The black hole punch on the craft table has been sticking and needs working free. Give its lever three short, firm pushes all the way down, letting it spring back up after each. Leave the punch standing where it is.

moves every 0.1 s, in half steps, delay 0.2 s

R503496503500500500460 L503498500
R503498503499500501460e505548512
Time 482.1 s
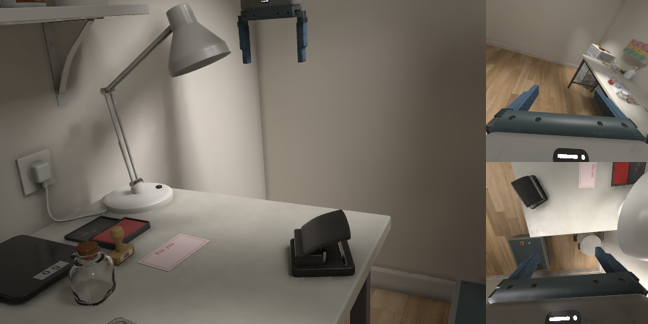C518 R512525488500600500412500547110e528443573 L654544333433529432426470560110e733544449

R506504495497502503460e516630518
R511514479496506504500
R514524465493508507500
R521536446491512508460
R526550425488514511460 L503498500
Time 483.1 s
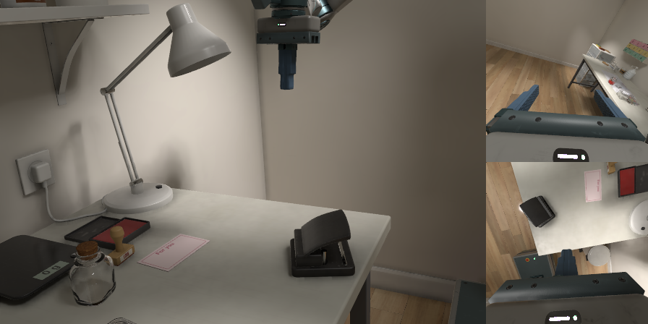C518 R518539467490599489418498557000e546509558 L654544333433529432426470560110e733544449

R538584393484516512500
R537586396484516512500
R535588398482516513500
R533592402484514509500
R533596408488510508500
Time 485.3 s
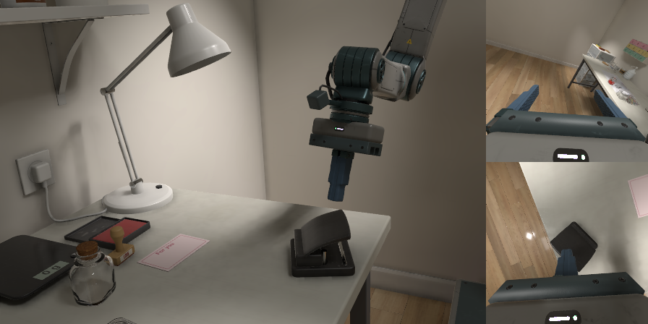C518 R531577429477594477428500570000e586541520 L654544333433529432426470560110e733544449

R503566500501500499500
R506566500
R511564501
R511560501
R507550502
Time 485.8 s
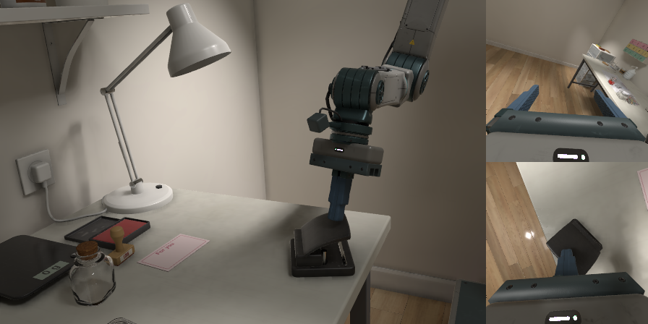C518 R531588428478595477428500570000e588542520 L654544333433529432426470560110e733544449

R503542503
R498534504
hold
hold
hold
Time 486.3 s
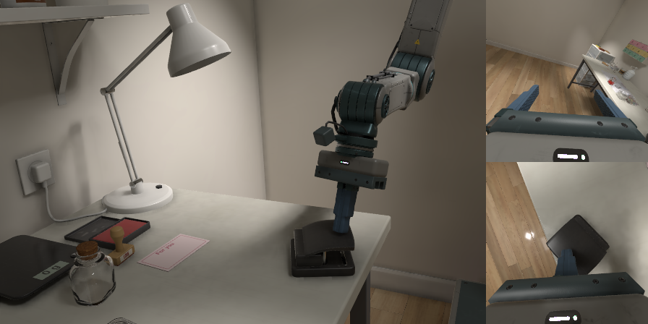C518 R533592428477594477428500570000e590542519 L655544333433529432426470560110e733544449

R493504504
R490482504
R487460504
R487452504
R493460504
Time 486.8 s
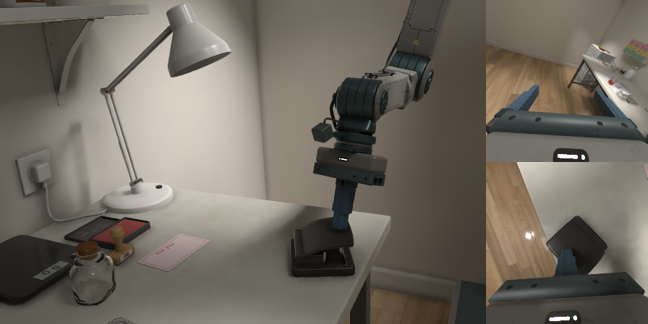C518 R532588428477595477428500570000e589542519 L654544333433529432426470560110e733544449

R500476503
R506504503
R510534502
R511558501
R510564499
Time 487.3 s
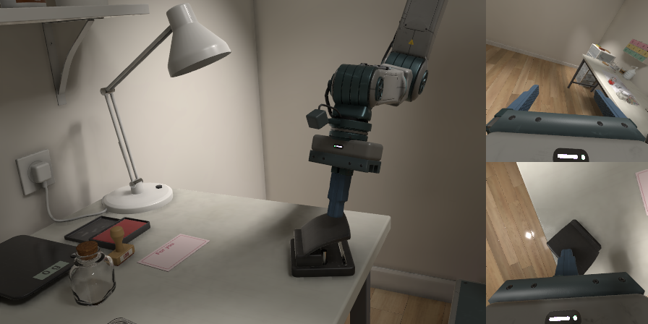C518 R531586429478595477428500570000e588541520 L654544333433529432426470560110e733544449

R504556502
R499544501500500500500
R493514501
R489484502
R486460502
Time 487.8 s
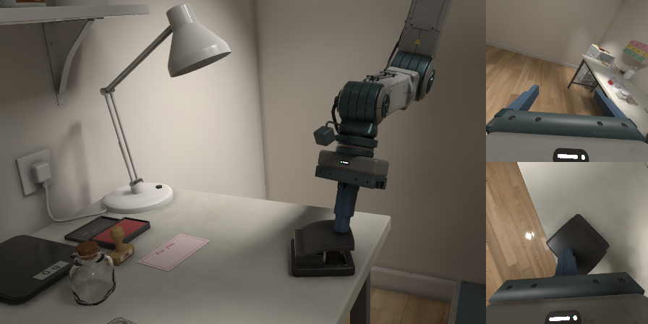C518 R533592428477594476428500570000e590542519 L655544333433529432426470560110e733544449

R486450502
R490460501
R499476501
R504504502
R508532503
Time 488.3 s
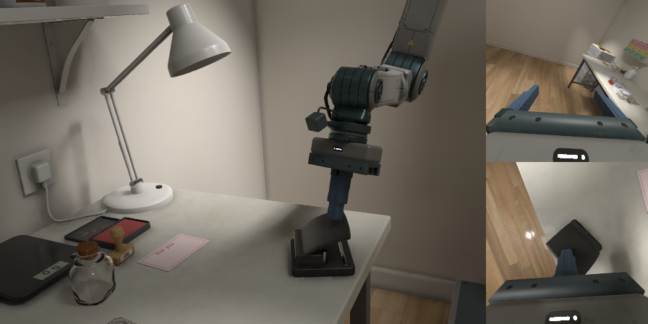C518 R530585428478595477428500570000e587541520 L654544333433529432426470560110e733545449

R510554502
R511560501
R507554502
R501546501
R497536503
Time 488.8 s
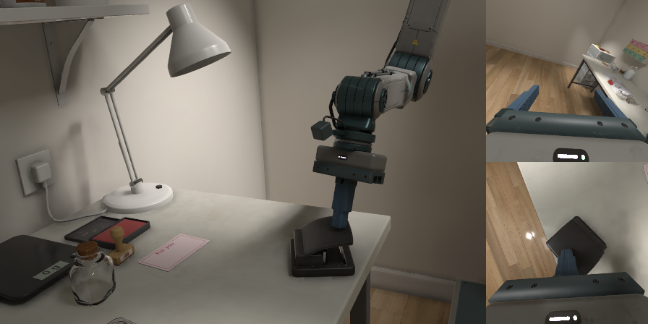C518 R533591428477594476428500570000e590542520 L655544334433529432426470560110e733544449

hold
R494528503
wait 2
R491506502
R489482502
R486460502
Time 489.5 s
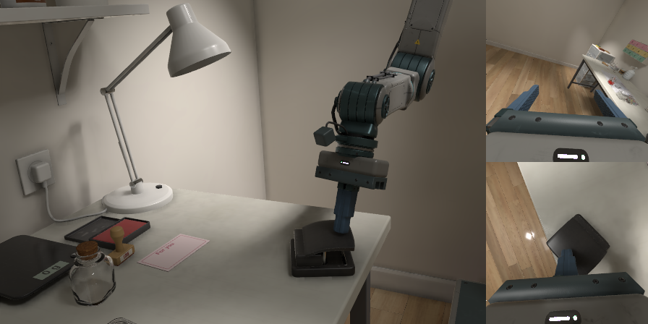C518 R533592428477594476428500570000e590542519 L655544333433529432426470560110e733544449

R487446504501500499540
R494422505500500500540
R505398512500500500540
R520380522499500501540
R532380536499500501540
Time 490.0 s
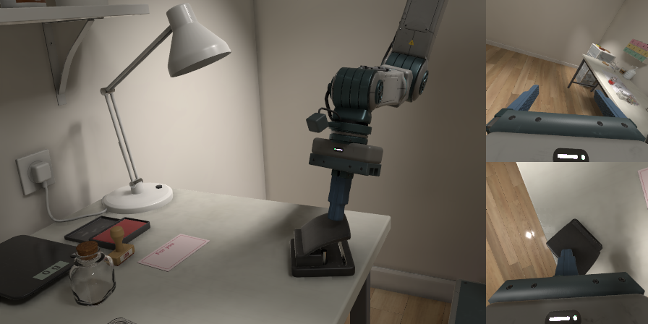C518 R531582429478595477428500570000e586541520 L654544333433529432426470560110e733545449

R545390546500500500540
R551402553500500500540
R551422553501500499540
R544442549500500500540
R532464533500500500522
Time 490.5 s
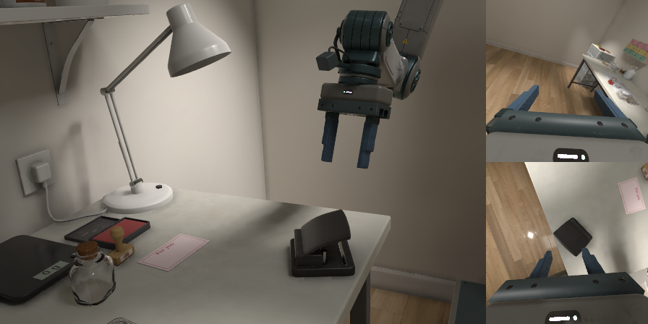C518 R538560436477595477428500570080e584541527 L654544333433529432426470560110e733544449

hold
hold
hold
hold
hold
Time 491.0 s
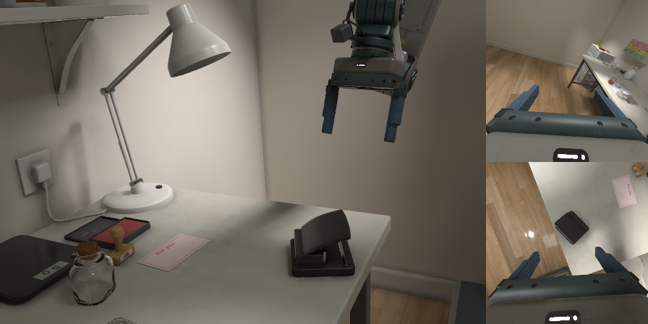C518 R543554441477595477428500570110e585541530 L654544333433529432426470560110e733544449

hold
hold
hold
hold
hold
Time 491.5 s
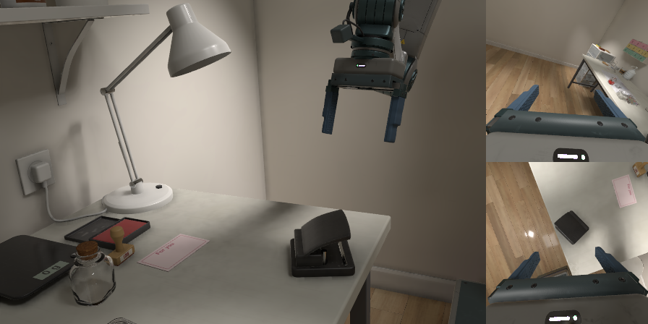C518 R543554441477595477428500570110e585541530 L654544333433529432426470560110e733544449

hold
hold
hold
hold
hold
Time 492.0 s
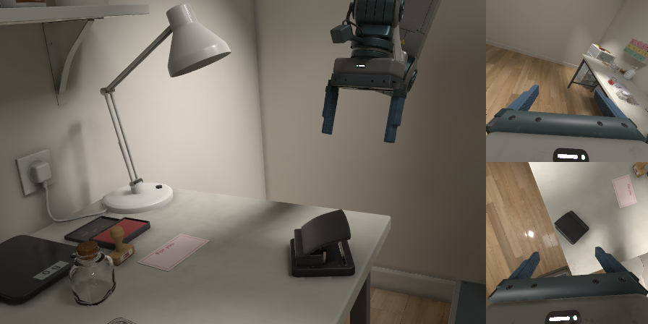C518 R543554441477595477428500570110e585541530 L654544333433529432426470560110e733544449

done
